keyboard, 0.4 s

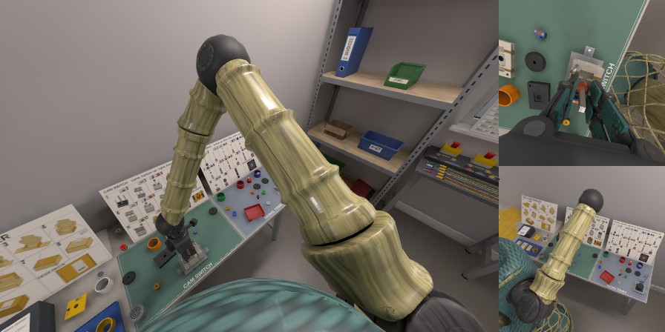R -258 729 285, 0 100 0, 66 0 -75, 23. Base. Camera 837, 0 66 75, 100 0 0

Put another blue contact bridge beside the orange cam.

> d1 f4 x9
